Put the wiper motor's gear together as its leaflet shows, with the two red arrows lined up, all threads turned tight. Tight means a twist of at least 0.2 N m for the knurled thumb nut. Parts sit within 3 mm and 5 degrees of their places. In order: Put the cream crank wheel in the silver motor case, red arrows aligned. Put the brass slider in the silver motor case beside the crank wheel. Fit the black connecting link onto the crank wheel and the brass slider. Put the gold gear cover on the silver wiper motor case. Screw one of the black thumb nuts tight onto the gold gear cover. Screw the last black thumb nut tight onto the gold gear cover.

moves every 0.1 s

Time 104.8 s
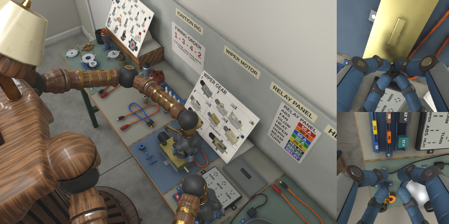C551 R535794351524597499596476483030t500475679i525500679m500525679r475500679e474731257 L518809429501600500477500597019t500520678i519500679m499481678r481500679e446751505

L498499500500495500500t500488494i483501491m500514493r518502490
L498501500500489501500t500485492i479501488m500518490r522502487
L499502499500488501500
L499503499500489501500t500485491
L498505499500493501500
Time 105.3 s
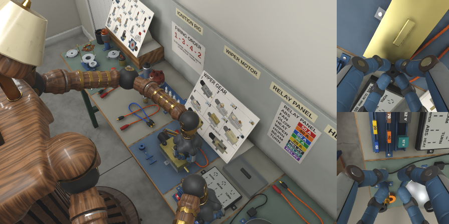C551 R535794351524597499596476483030t500475679i525500679m500525679r475500679e474731257 L518810429500600500463500593018t500519678i519500679m500482678r481500678e446753504

L498506500500500500500
L498504500500510499500
L498502500499521500500
L498499499499534500500
L498499499500543499500
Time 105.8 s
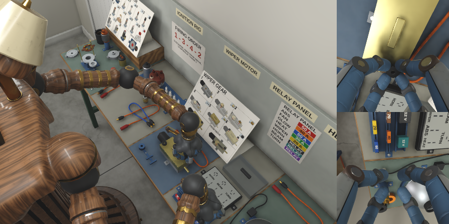C551 R535794351524597499596476483030t500475679i525500679m500525679r475500679e474731257 L518812429500600500489500599018t500519678i519500678m500482678r481500678e446751505

L498499500500546499500
L498499500499547500500
L498499500499547500500e503491501
L498499500500547500500
L498498500500547499500
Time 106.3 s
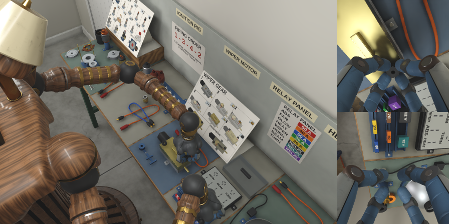C551 R535794351524597499596476483030t500475679i525500679m500525679r475500679e474731257 L518812429499600500571501570018t500519678i519500678m500482678r481500678e448744507

L498499500499547499500
L499499500499547500500
L499499500499547500500
L499499500499546499500e502494500
L499499500499546499500
